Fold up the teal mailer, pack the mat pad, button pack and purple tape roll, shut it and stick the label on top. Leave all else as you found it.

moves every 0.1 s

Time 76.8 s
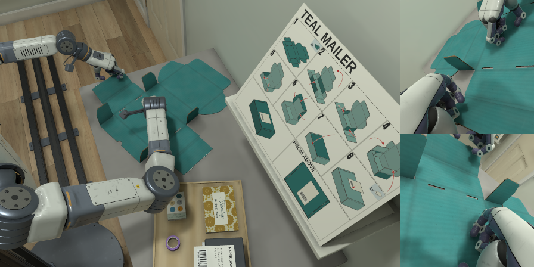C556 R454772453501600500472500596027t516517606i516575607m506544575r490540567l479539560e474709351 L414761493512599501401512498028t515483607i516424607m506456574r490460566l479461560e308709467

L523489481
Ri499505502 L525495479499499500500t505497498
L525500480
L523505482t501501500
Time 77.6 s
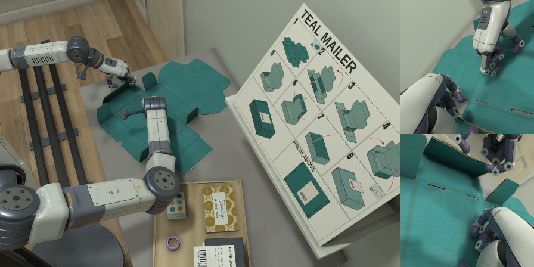C556 R454772453500600501472499596027t516518606i516576607m506544575r490540567l479539560e474709351 L428757480512599500401512498026t519480606i516424607m506456574r490460566l479461560e317714467

R501510500t500499501 L490479512t498503501
R501497500 L496476508500502500500t498502501
R502482499 L508483495500504501500
R509474494500501500500t500499500i499504502 L522493480500506503500t499500500
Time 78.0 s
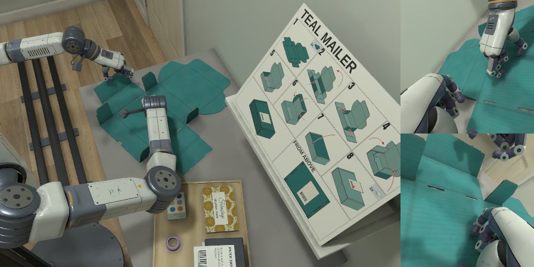C556 R454770453500600500472500596030t516517607i515580610m506544575r490540567l479539560e475708350 L426749482512599500401512500028t516483607i516424607m506456574r490460566l479461560e316711469

R518476484501503500500t500500499i500497498 L530500469500507504500
R529486473502505500500i501496498 L534504465500508504500
R536493466503506501500i501496498e518494459 L536506463501508504500
R539498464503506501500 L536507465501508504500
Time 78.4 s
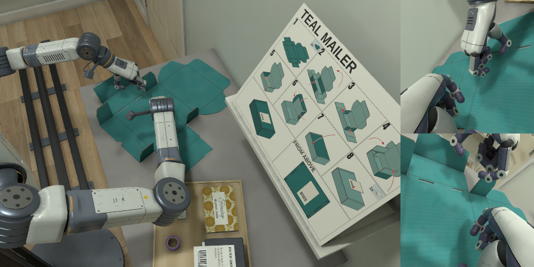C556 R464763443500600502478498598028t516517606i516577608m506544575r490540567l479539560e482705338 L439750468506600500401506511028t516483607i516424607m506456574r490460566l479461560e332715468

R539499464503506501500 L534507466500508504500
R539498464503506501500 L531509469500508503500
R539498464503507501500 L526512473501507502500
R540498464503507500500 L518519481501504502500
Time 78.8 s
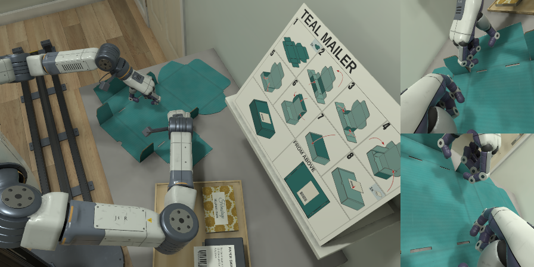C556 R481762429499600507487493599028t516517606i516576608m506544575r490540567l479539560e486703321 L452754455501600500402501522028t516483607i516424607m506456574r490460566l479461560e347718465

R539499464503506500500 L510527490500502501500
R538500465503506500500e503490465 L503533497
R534504468502506501500 L500532499
R526513476501504501500 L500520500
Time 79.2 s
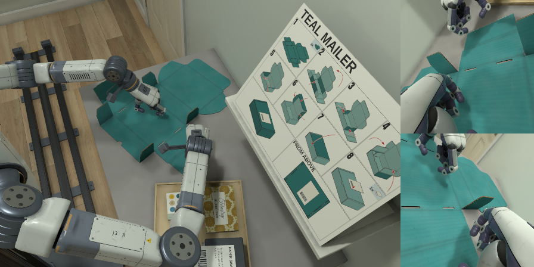C556 R496762415500599511496489599028t516517606i516576608m506544575r490540567l479539560e487700306 L454766453500600500403500523028t516483607i516424607m506456574r490460566l479461560e350721461

R519521483501502500500 L500509500
R510517491
hold
hold
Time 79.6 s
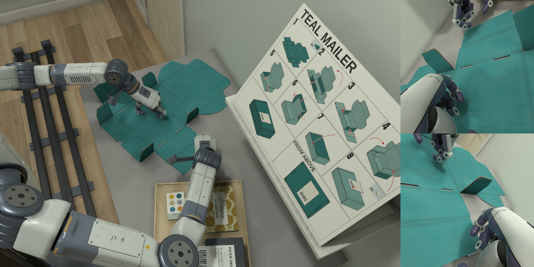C556 R501768410500599512497488599028t516517606i516576608m506544575r490540567l479539560e486702304 L455768453500600500403500523028t516483607i516424607m506456574r490460566l479461560e350722461

hold
R499505501 L500507500
R499509501 L501515500
R500512501 L501520500
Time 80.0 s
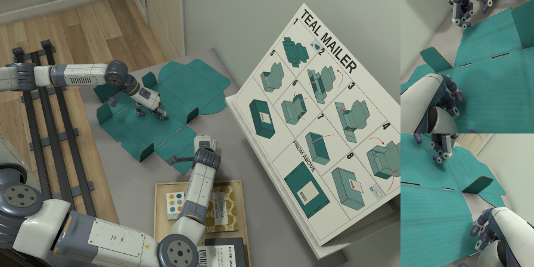C556 R501769410500599512497488599028t516517606i516576608m506544575r490540567l479539560e485702304 L455771453500600500403501523028t516483607i516424607m506456574r490460566l479461560e350723460

R500511501 L500519500e501502497
R498507503 L499515499
R497504505
R497503507 L500515500
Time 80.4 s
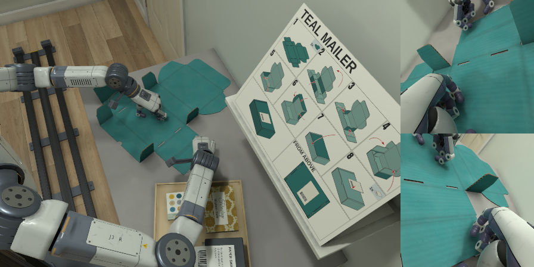C556 R500772411500599512497488599028t516517606i516576608m506544575r490540567l479539560e485704306 L455772453501600500403501523027t516482606i516424607m506456574r490460566l479461560e350723460

R496502507
R497500506t501501500 Li500500501
R498499506
R499498506t504502499
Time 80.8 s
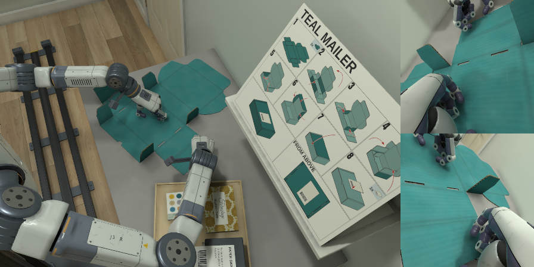C556 R499771412501599512497488599029t513516607i516576608m506544575r490540567l479539560e485704306 L455772453501600501403501523028t516483606i516424607m506456574r490460566l479461560e350722460

R499495505
R498490506t505503498
R496487507t505503498
R495486509 Lt501500501
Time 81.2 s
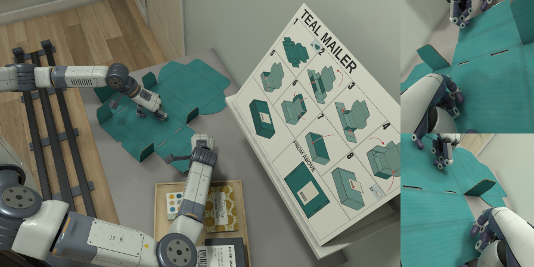C556 R499768412501599512497488599029t514516607i516576608m506544575r490540567l479539560e485703305 L455772453501600501403501523028t516483606i516424607m506456574r490460566l479461560e350722460

R493486511t506503498 Li500499502
R491487513t506503498
R488487515
R484488519t507503498
